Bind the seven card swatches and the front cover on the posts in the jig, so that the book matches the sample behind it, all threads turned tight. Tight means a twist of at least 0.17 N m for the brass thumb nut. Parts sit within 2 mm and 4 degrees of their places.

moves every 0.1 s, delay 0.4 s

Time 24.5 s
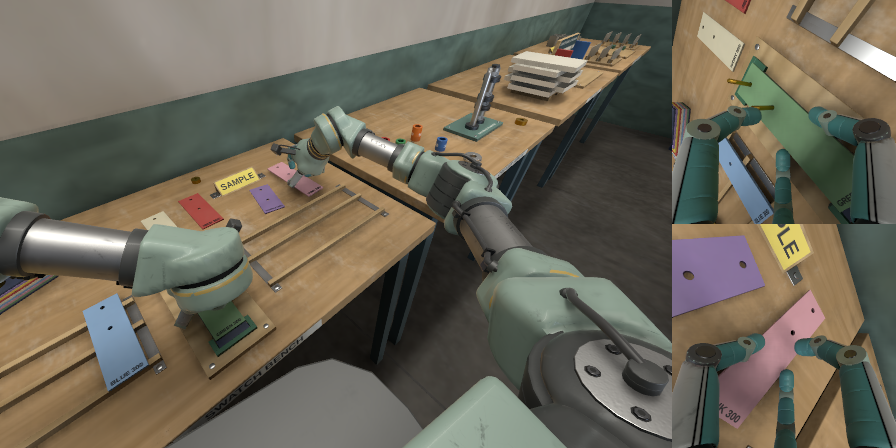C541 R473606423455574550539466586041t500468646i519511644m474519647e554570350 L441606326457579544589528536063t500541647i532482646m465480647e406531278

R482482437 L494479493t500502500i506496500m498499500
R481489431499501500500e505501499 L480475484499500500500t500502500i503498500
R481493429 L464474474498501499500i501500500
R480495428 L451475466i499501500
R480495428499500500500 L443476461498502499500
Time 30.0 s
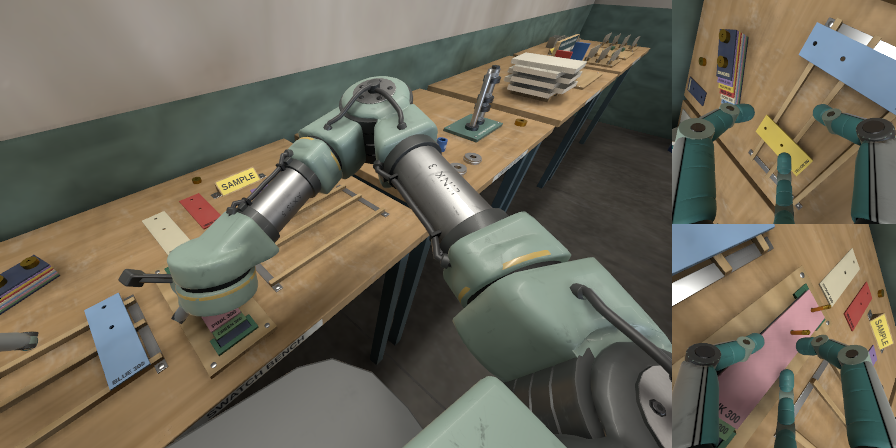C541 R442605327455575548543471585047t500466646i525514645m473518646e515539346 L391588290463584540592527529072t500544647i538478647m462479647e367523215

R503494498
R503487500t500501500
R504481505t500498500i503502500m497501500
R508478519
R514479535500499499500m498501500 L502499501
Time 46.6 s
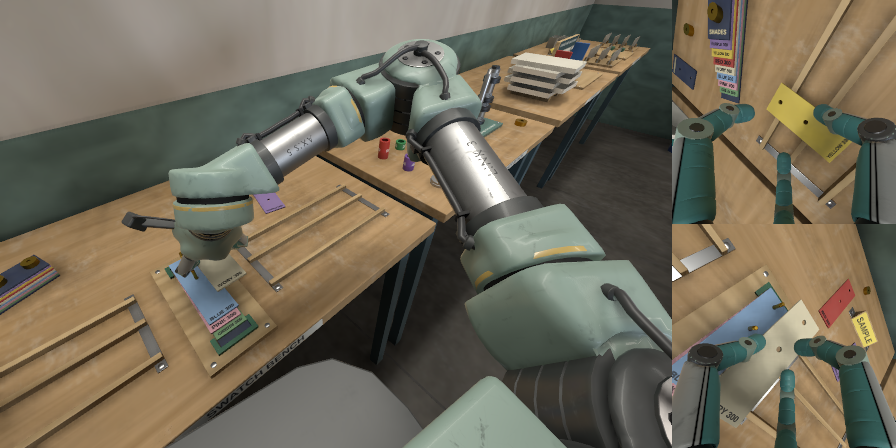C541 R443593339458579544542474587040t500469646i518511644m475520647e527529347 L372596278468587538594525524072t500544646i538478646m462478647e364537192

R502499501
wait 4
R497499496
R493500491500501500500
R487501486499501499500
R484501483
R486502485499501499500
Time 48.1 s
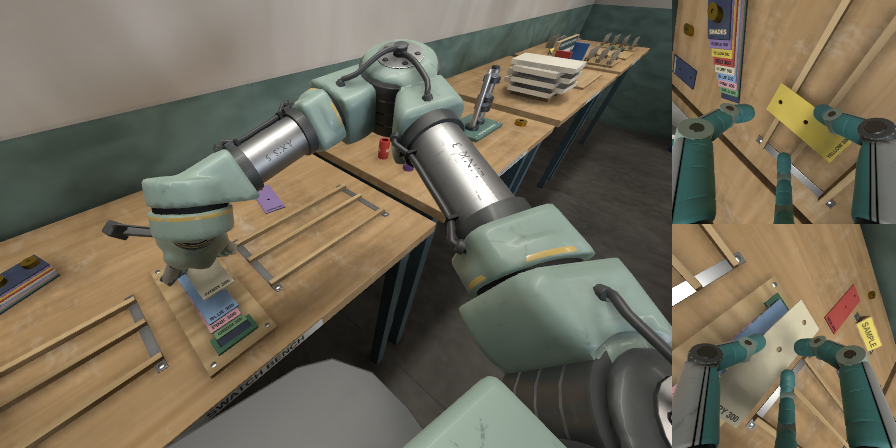C541 R438594335460580544542474587040t500469646i518511644m475520647e520529345 L372596278468587538594525524072t500544646i538478646m462478647e364537192

R501502499
R501502499
R501502500
R501503500
R501504500
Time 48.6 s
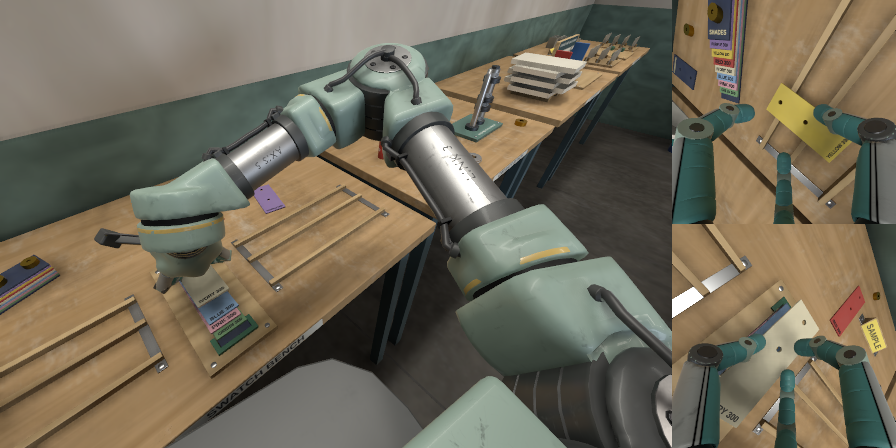C541 R437596333460581544543474587040t500469646i518511644m475520647e517530344 L372596278468587538594525524072t500544646i538478646m462478647e364537192

R501505500
R501507499
R502510499
R502512499
R501513500m508492497
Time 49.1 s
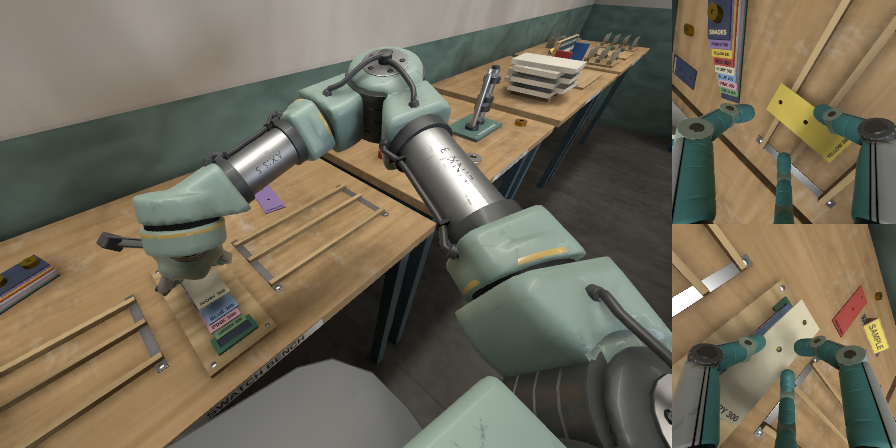C541 R436598333460580544543474587040t500469646i518511644m475520647e516531345 L372596278468587538594525524072t500544646i538478646m462478647e364537192

R501510500t500503499i504502501m504494498
Rt500496500i511507502m496498499
Rt500491500i516509503m491502500
R501499500t500491500i514508502m489502500
R501499501t500491500
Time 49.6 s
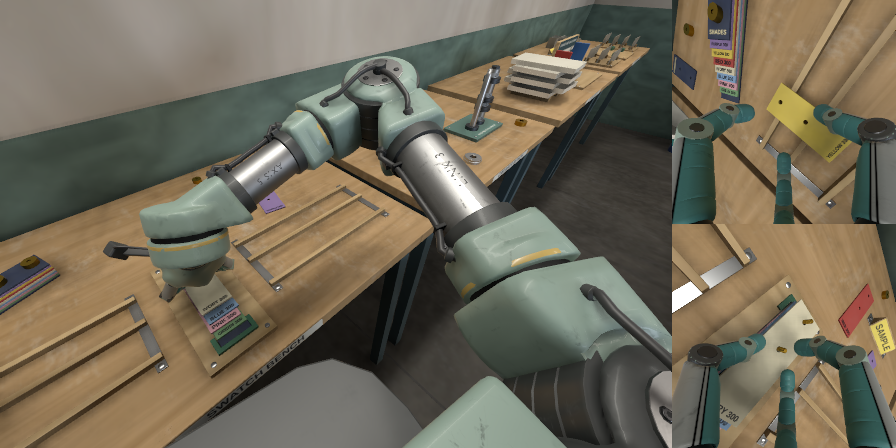C541 R436602333460580544543474587040t500469646i518511644m475520647e515534345 L372596278468587538594525524072t500544646i538478646m462478647e364537192

R501498501t500497500m496500500
R501497501
R500494501
R500486501t500501500
R499478505t500498500i503501500m497502500
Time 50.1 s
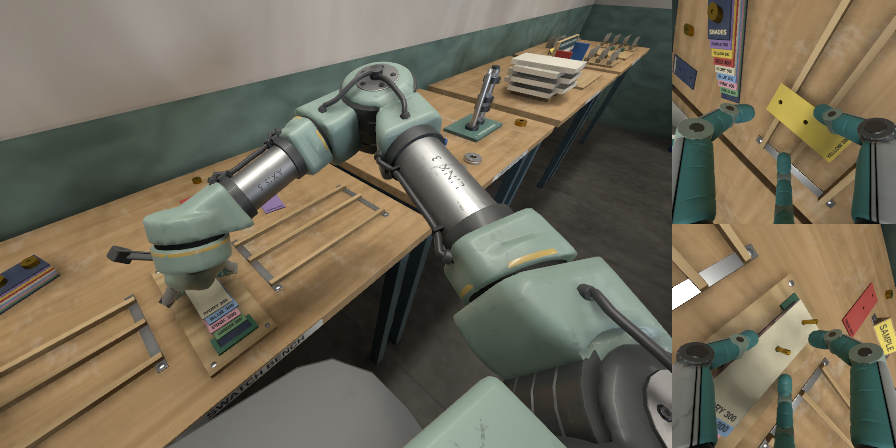C541 R436604333460580544543474587066t500458646i535520646m465521646e515535345 L372596278468587538594525524072t500544646i538478646m462478647e364537192

R494475519501499500500
R488477537i502501500
R482483554502498500500e511506505
R479490564502498501500
R478495569502497501500
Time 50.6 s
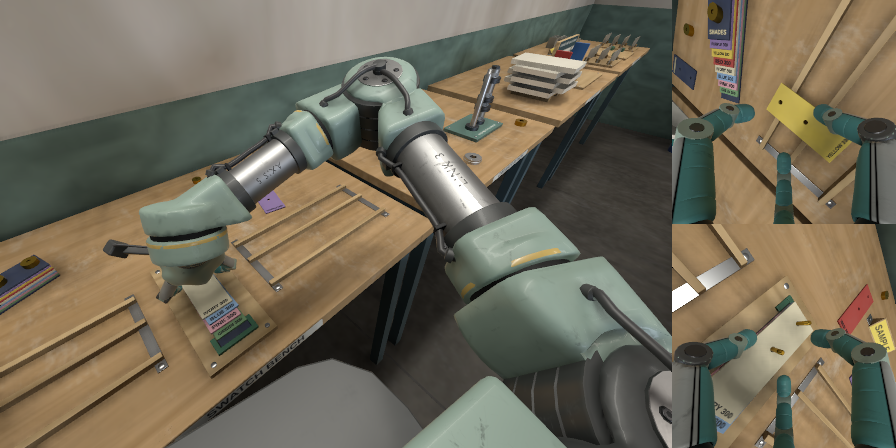C541 R436599335460580544543474587069t500458646i537521646m463521646e517531345 L372596278468587538594525524072t500544646i538478646m462478647e364537192

R477497570503497501500
R476498570503497500500
R476500570503497500500
R477504568
R480508564503498501500
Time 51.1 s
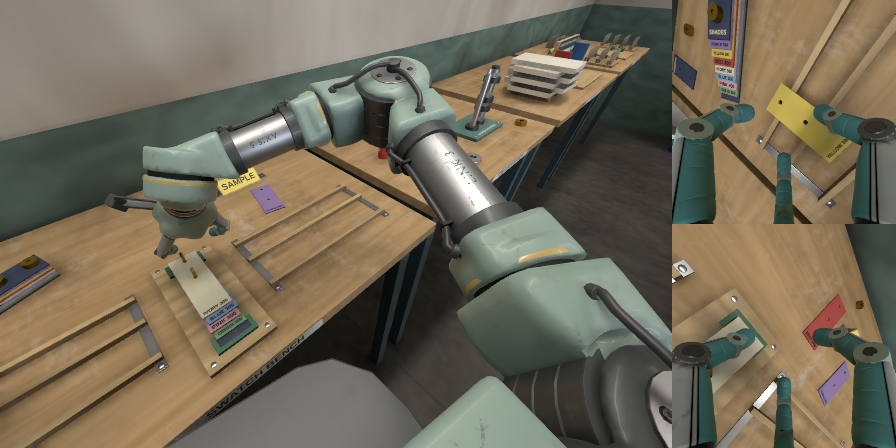C541 R428594357459580544540472587071t500457646i538521646m462522646e519535347 L372596278468587538594525524072t500544646i538478646m462478647e364537192

R484511551
R489511537502498501500
R494508521
hold
R500500503
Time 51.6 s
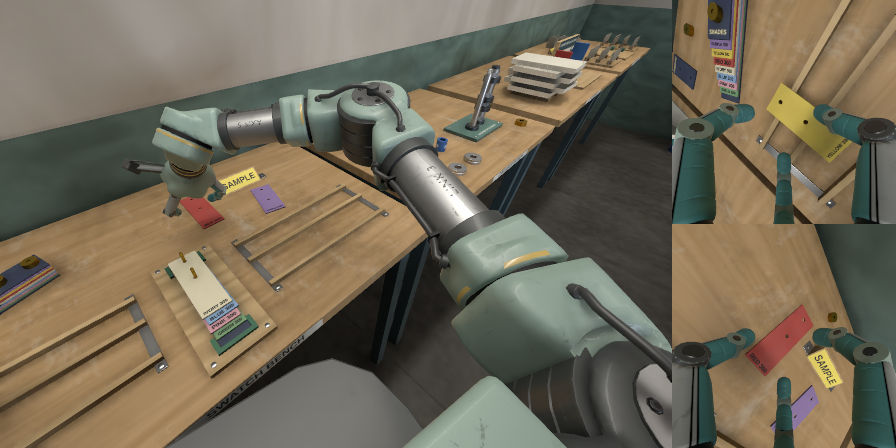C541 R419595382458579545537470588071t500457646i538521646m462522646e513541346 L372596278468587538594525524072t500544646i538478646m462478647e364537191

hold
hold
hold
hold
hold
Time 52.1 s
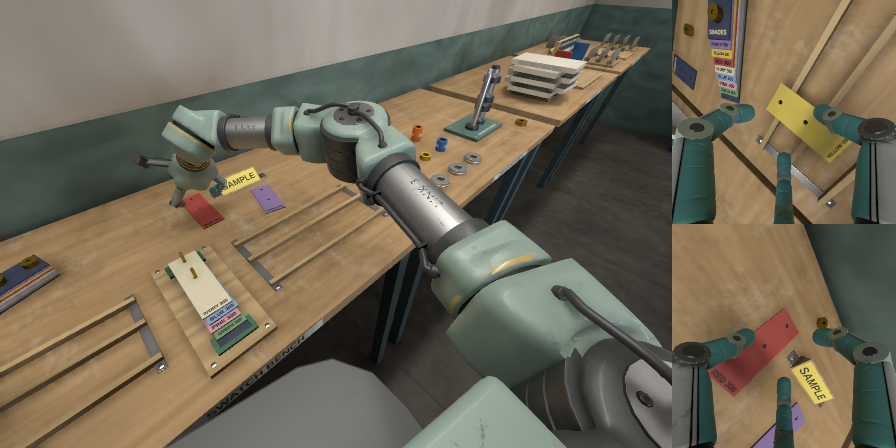C541 R415599392456578545536469588071t500457646i538521646m462522646e509546344 L372596278468587538594525524072t500544646i538478646m462478647e364537191

R502498498
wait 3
R501507501
R500516502
R500525502500501500500
R500527501
R501521500
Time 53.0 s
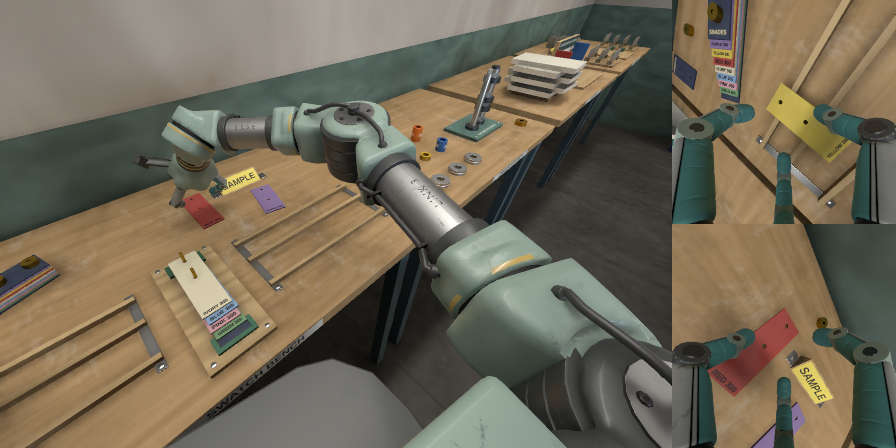C541 R415599392456578546536469588071t500457646i538521646m462522646e509546344 L372596278468587538594525524072t500544646i538478646m462478647e364537191

R501515500t500504500i496498500m503498500
R502508499501500500500t500511500i490494500m510494500
Rt500511500i490494500
R503501498t500511500i490494500m510494500
R503500498t500502500i497499500m503498500
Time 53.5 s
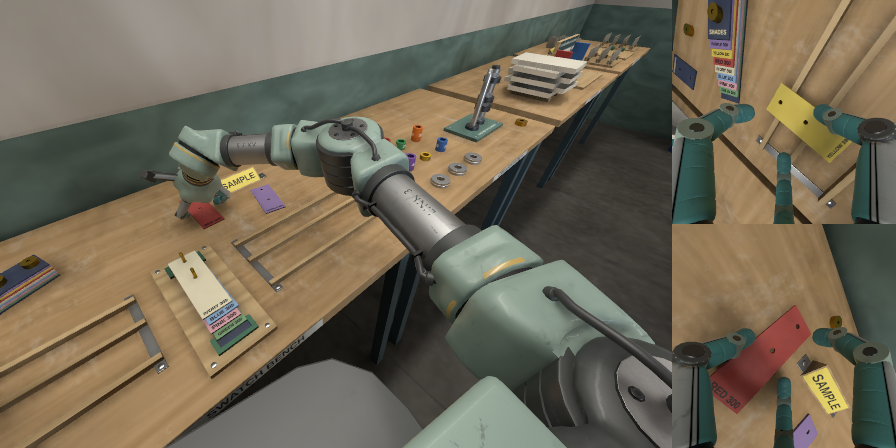C541 R415608393457578546537469588070t500457646i537521646m462522646e507552344 L372596278468587538594525524072t500544646i538478646m462478647e364537191

Rt500504499i494497498m506496498
R503501498t500506498i492496497m509494497
hold
R503502498m509493497
hold
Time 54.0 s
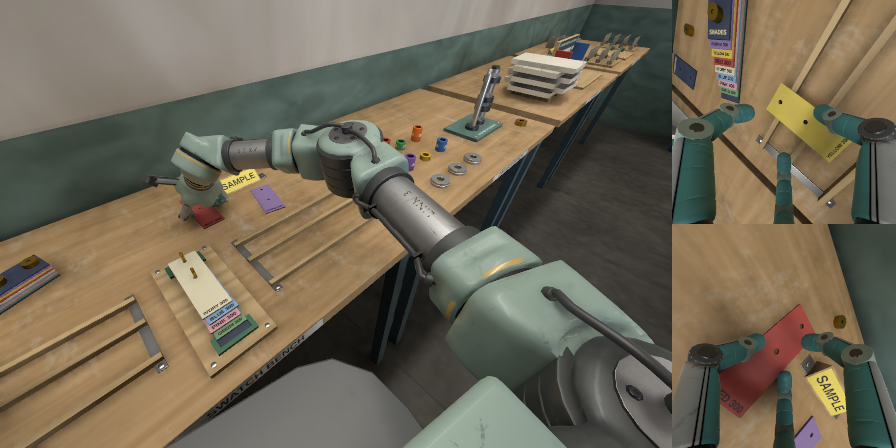C541 R415610392457577546537468587048t500468646i526515646m471518647e507553344 L372596278468587538594525524072t500544646i538478646m462478647e364537191

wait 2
R502501499
R502498499
R502494499
R502490499
R502486499
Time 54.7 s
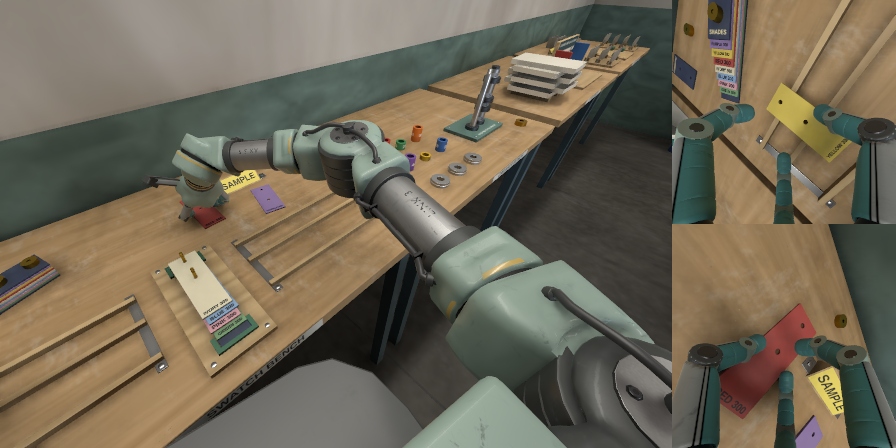C541 R415610392457577547537468587042t500470646i519511644m472519647e508553345 L372596278468587538594525524072t500544646i538478646m462478647e364537192

R502477498
R504469496500500500500
R510463484499501500500
R517464469
R525471453498502500500
R531480443
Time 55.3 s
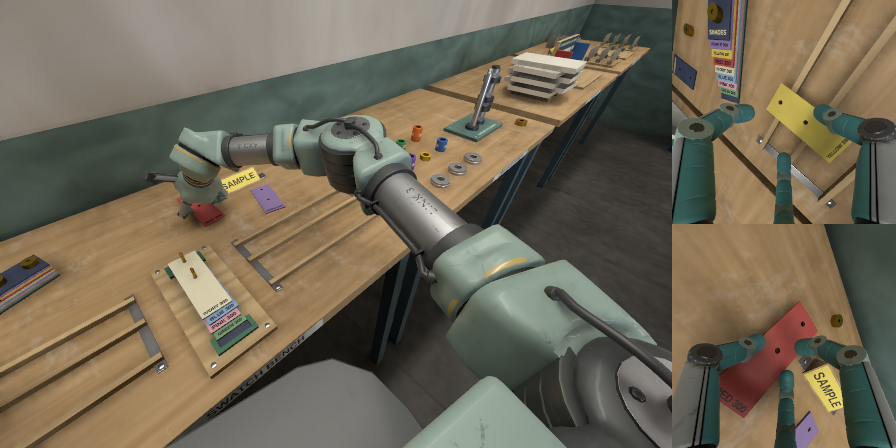C541 R416605392457577546537468587041t500469646i519511644m474519646e509549345 L372596278468587538594525524072t500544646i538478646m462478647e364537191

R534488437498502501500
R535491436498502501500
R535493435498502501500e520486502
R534494435498502500500
R533497437498502500500
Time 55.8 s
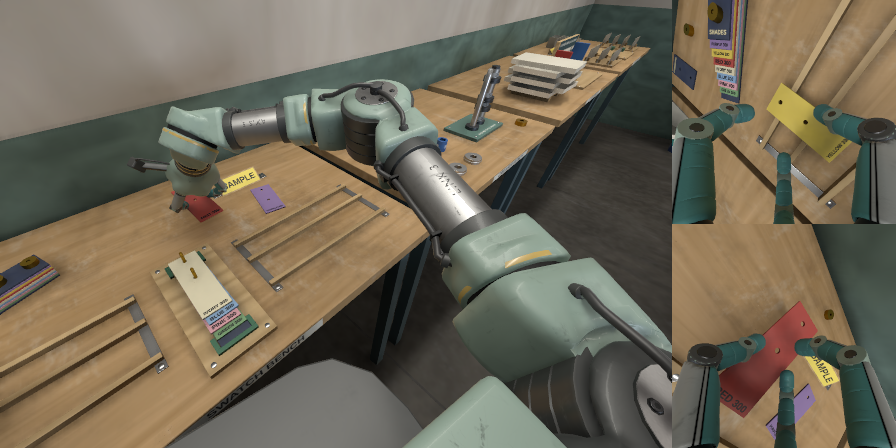C541 R423594377458578546538469587041t500469646i519511644m474519646e520537347 L372596278468587538594525524072t500544646i538478646m462478647e364537191

R531499441498502500500
R527502451
R520503464
R513503479499501500500
hold
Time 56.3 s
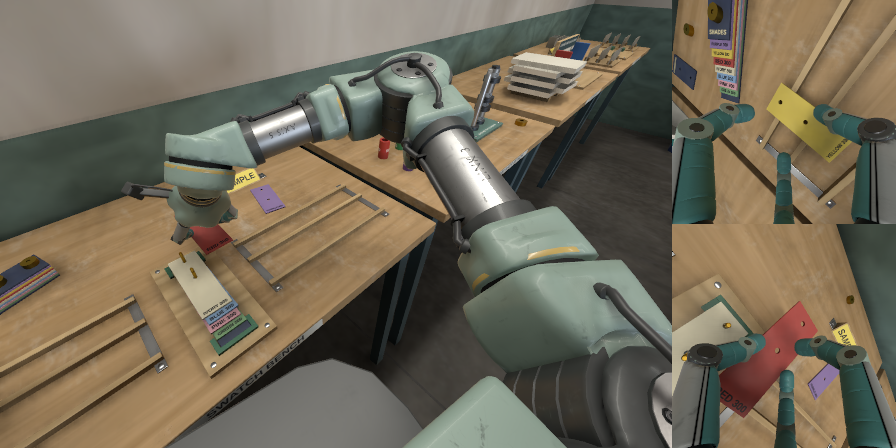C541 R436592351458579545541472587041t500469646i519511644m474519646e526530347 L372596278468587538594525524072t500544646i538478646m462478647e364537191

R503500496
hold
hold
hold
R497499496
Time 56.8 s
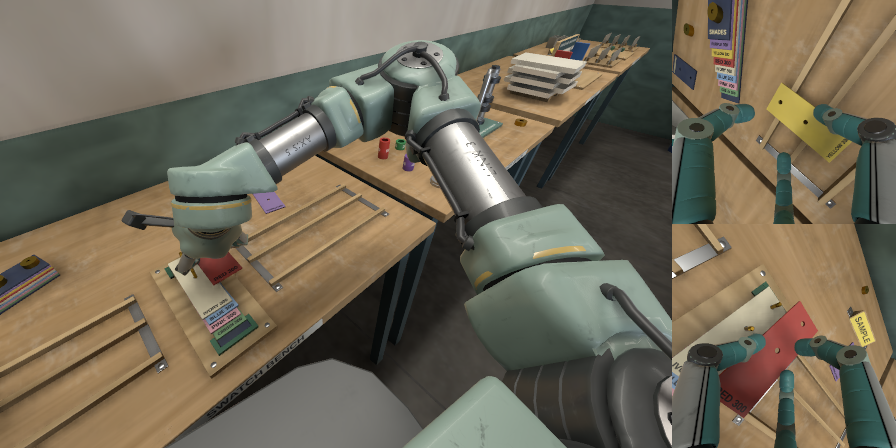C541 R443593340459579545542473586041t500469646i519511644m474519646e526529347 L372596278468587538594525524072t500544646i538478646m462478647e364537192

R493500491
R487501486
R484501483
R486502485
R490504488
R495504493
